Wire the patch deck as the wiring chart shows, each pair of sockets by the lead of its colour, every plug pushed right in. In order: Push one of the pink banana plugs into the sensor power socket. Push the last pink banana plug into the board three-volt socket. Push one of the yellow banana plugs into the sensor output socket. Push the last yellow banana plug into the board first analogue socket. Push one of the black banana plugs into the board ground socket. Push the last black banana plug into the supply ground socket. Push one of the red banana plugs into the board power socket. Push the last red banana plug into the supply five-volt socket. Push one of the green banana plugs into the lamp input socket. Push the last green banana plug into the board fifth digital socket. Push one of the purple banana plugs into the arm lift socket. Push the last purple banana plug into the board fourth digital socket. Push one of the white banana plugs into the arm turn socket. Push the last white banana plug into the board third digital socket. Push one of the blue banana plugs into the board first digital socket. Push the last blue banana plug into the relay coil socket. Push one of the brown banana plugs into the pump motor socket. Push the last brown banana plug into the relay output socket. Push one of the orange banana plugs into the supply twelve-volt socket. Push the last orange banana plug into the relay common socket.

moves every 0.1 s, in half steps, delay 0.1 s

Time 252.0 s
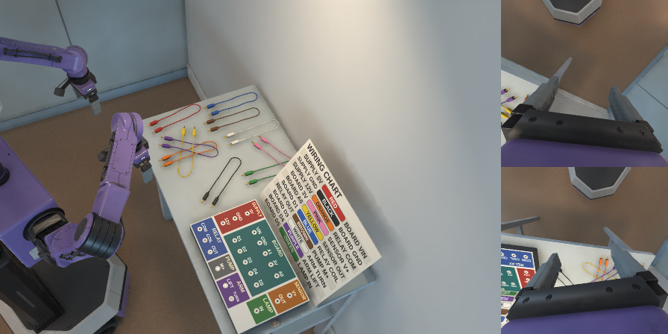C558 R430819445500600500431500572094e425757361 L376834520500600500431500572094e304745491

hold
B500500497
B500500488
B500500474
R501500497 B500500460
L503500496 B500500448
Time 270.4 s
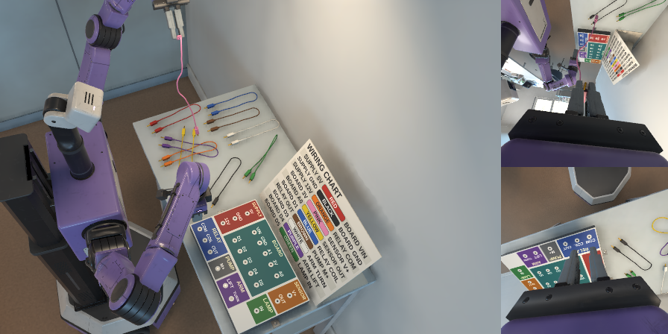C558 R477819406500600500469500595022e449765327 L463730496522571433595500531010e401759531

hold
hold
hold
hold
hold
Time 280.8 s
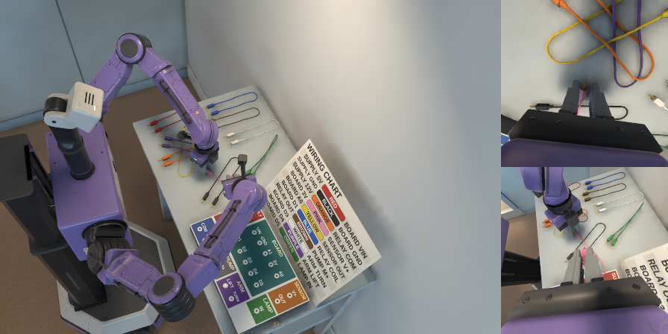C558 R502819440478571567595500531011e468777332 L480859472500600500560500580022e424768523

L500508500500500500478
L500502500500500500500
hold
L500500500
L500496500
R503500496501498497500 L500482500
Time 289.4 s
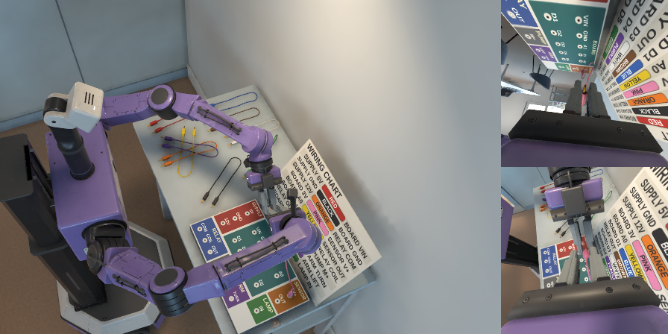C558 R533803404478571567595500531023e468775335 L532816409522571433595500531015e449790490

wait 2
R501510502
R500520504
R500540509
R499550512
R498548514
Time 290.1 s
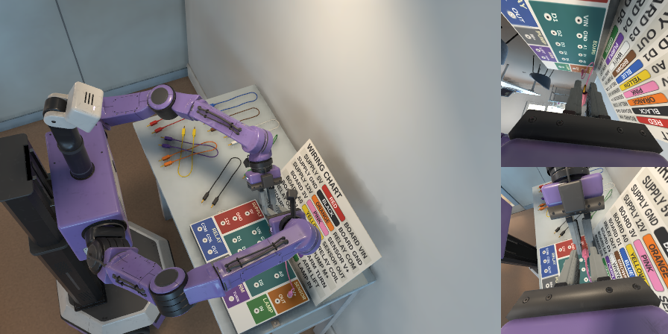C558 R533805404478571567595500531023e469775335 L532816409522571433595500532015e449790490

R496536515
R496520511
R498510505500500500478
hold
R500500500
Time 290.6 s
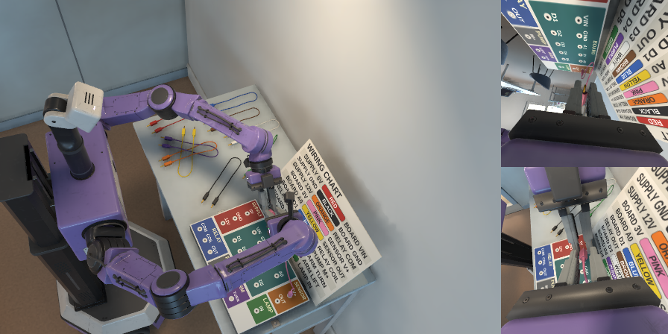C558 R533812406478571567595500531016e469777334 L532816409522571433595500532015e449790490

hold
L497498499500500500514
L497498499500500500504
hold
hold
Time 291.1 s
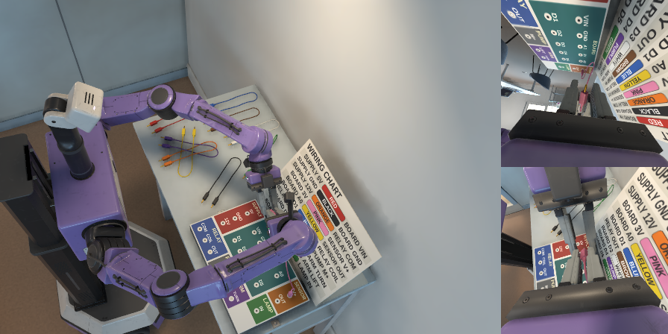C558 R533812406478571567595500531015e469777334 L532816409522571433595500532019e449790490

R500498500 L499500503
R502494495502498499500 L496496511
R505486487502496495500 L491492524
R505482473504484485500 L479486550502502499500
R507478463507472472500 L465482576506504499500
R504484456509452454500 L446486601515506499500e467468604
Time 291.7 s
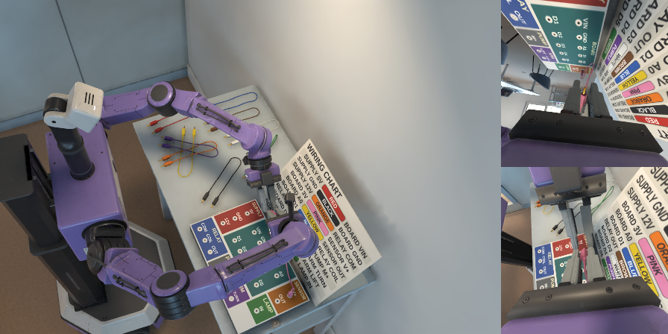C558 R534811405478570567594498533015e469777334 L531815411522571433595500532019e449789493

R502494453507434439500 L430492619523508502500e456464609
R501506446491422429500 L415498633532510503500e446462610
R501520442471418425500 L406502642535512503500
R502542439446426433500e493488503 L402508648537514504500
R503562437429440443500e492480506 L399512652538514506500
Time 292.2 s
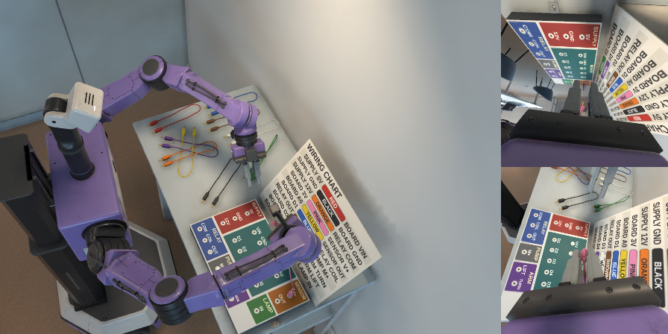C558 R534810395480579558565466568015e468779331 L518813434520580443596495527019e440782515

R506586438420462458500e494484505 L400524653538514506500
R508602441424480470500 L401536651538516506500
R505612455440492480500 L401554651537516509500
R503614470460498486500 L401566651537516509500e419510580
R501604484478500491500 L399574652538516511500e417520577
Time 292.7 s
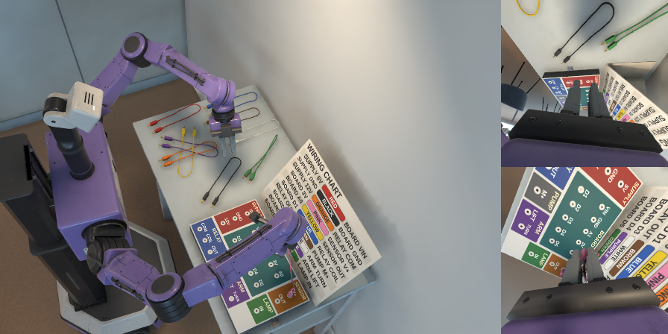C558 R535826383496599510534492594015e467776332 L498818464513592463598492516019e424777534

R499586494 L399576652538516511500e415528573
R499560498 L399576652538516511500e412530566
R498536501 L403574650536516512500e412536562
L410572638534514511500
L423568618529512511500
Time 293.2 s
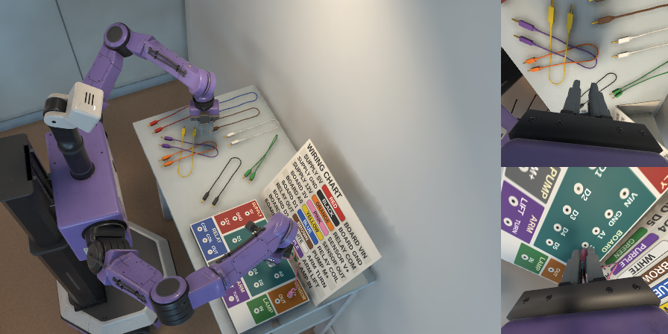C558 R535843381500600500534500594015e469780331 L477834496504599488600496503019e403784551

L443556585521510508500
L463542553514506507500
L482526526
hold
hold
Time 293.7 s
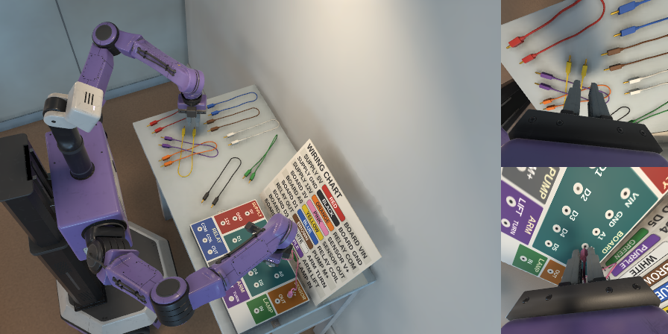C558 R535843381500600500534500594015e469780330 L468844510500600499600500498019e396789555

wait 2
R500500500
R500504500
R501510502
R501514502
R503516501
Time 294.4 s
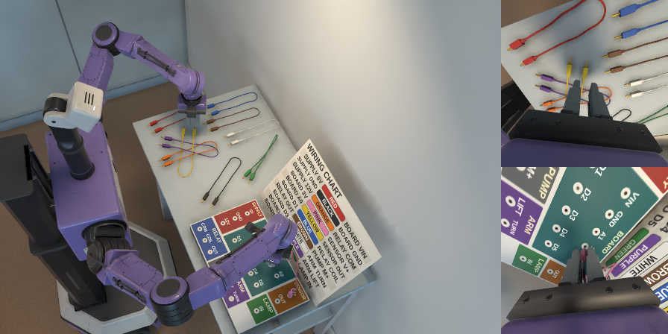C558 R535844381500600500534500594015e469780331 L468844510500600500600500498019e397789555

R503516501
R500514500
R500514500
R498516501
R498518501
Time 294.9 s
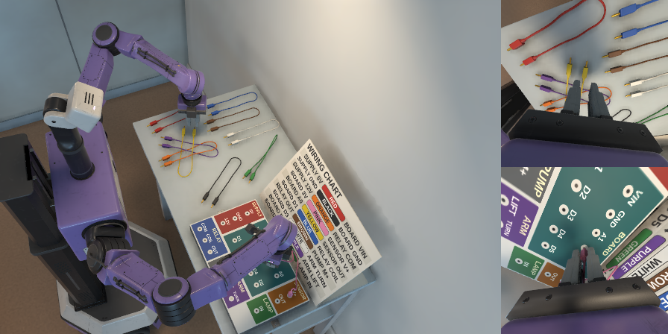C558 R536847382500600500534500594015e469781331 L468844510500600500600500498019e397789555

R498518501
R500518500
R500520500
R500524500e505514496
R500526500
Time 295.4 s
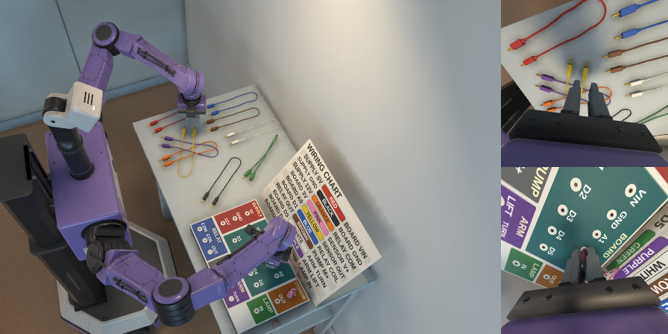C558 R535849382500600500534500594015e470781331 L468844510500600500600500498019e397789555

hold
hold
hold
R500508500
R500500500500500500500
hold
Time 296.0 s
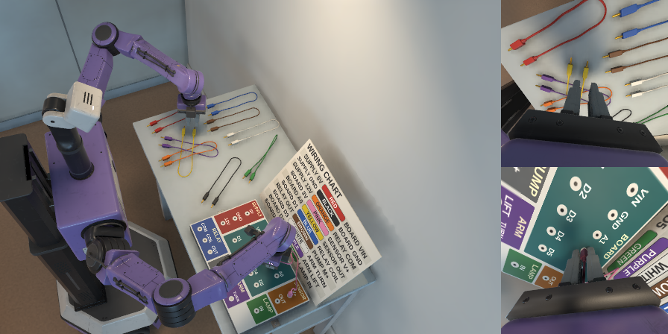C558 R535850382500600500534500594015e470782330 L468844511500600500600500498019e397789555

hold
R500498500 L500500500
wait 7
R500496500500500500514 L499514512
R500496500500500500508 L499532522
L498562534
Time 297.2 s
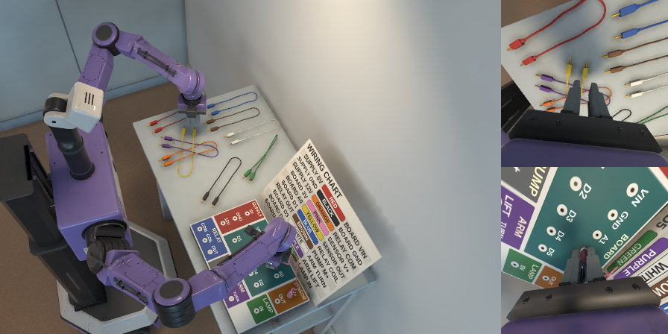C558 R536849382500600500534500594026e470782330 L468844511500600500600500498019e397789555

L499584536
L499584527
L501568515e498532510
L500540504e499522507
L498518501501500497481
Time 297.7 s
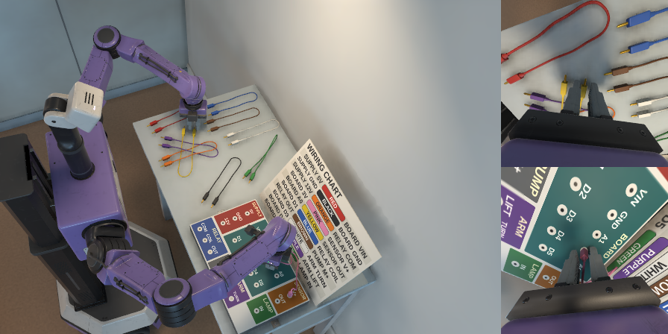C558 R536849382500600500534500594023e470782330 L468858516499600500600501498019e395795557

hold
hold
hold
R500498500 L500498500
R500486500 L500484500
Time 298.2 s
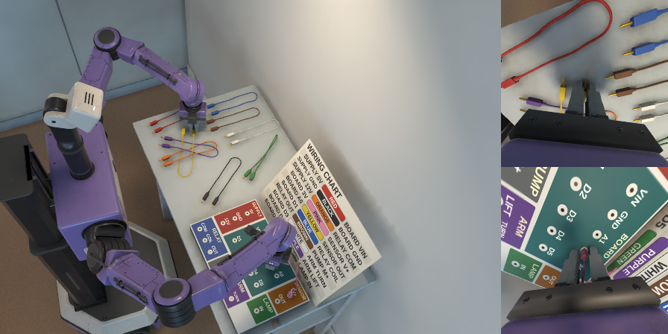C558 R536849382500600500534500594023e470782330 L468860516501600500600499498010e395797558

R500464500 L500462500
R500426500 L500422500498498501500
R500394500e485468509 L499382498493496499500
R498378501e482462513 L497346493480492496500
R497384499e485464516 L491324485465486492500
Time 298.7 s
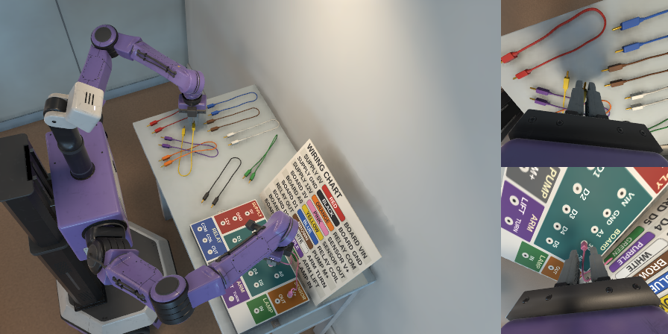C558 R536838382500600500534500594023e468779331 L468848516501600499600499499010e394793557

R497414499e490470516 L477316475446476488500
R500446500 L467314467429470485500
R500474500 L456326463418468486500
L453336460413468488500
L455348466421474491500
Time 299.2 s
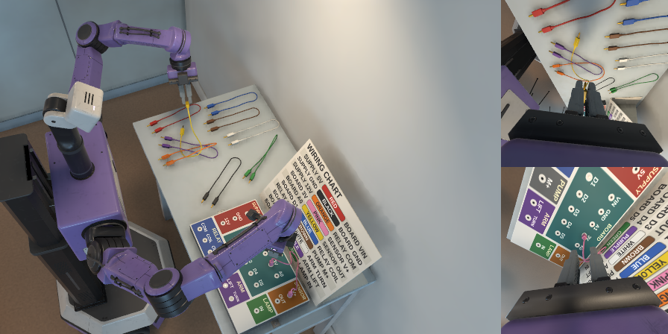C558 R535823382500600500534500594023e466773334 L463813511513591461598494518010e382791557

L462354471436478495500
L474358482457486498500
L486362489475492499500e515466491
L496364491
L503368488
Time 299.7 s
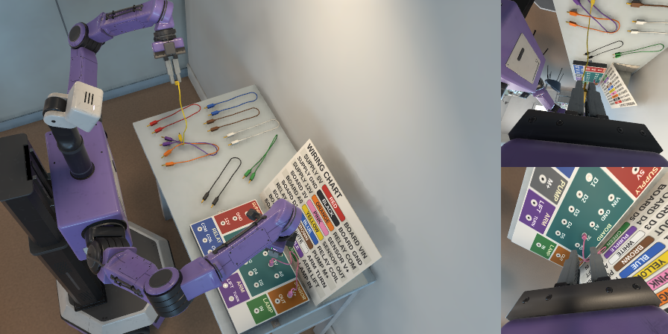C558 R535823382500600500534500594023e466773334 L456784507522572434595499532010e375792558

L507368477
L512368464498500501500
L515366451
L518368445
L518368449
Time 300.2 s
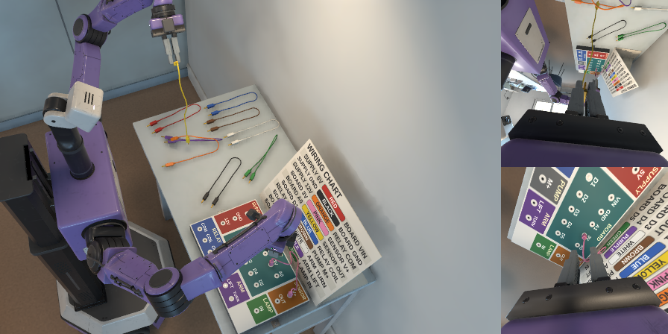C558 R535823382500600500534500594023e466773334 L458758501522571433595500532010e384777551

L516372459
L510382473499500498500
L506398484
L501424493
L501448497
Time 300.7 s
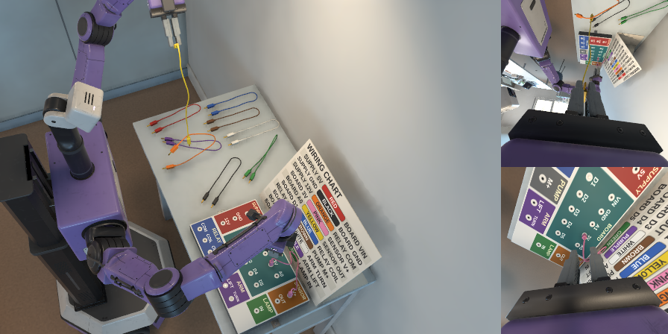C558 R535823381500600500534500594023e466773334 L460734495522571433595500531010e394761536

L500472500
L501486502
hold
hold
hold
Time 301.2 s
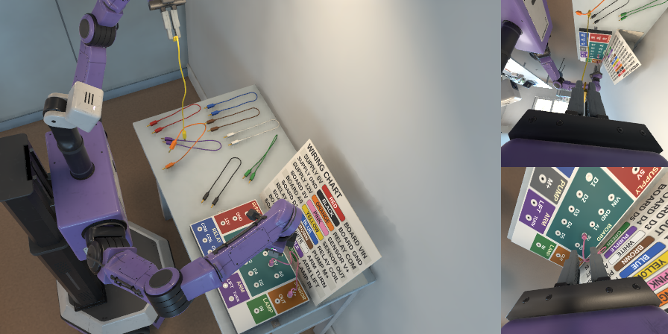C558 R535823382500600500534500594023e466773334 L461729495522571433595500532010e397757530

hold
hold
L500500500
R500502500
hold
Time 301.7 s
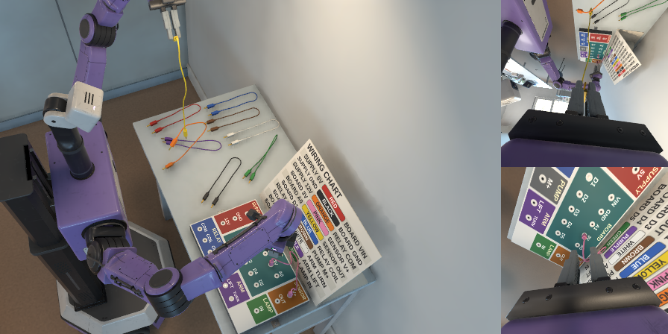C558 R535823382500600500534500594023e466773334 L461729495522571433595500532010e397757530

L500500500
hold
hold
hold
hold
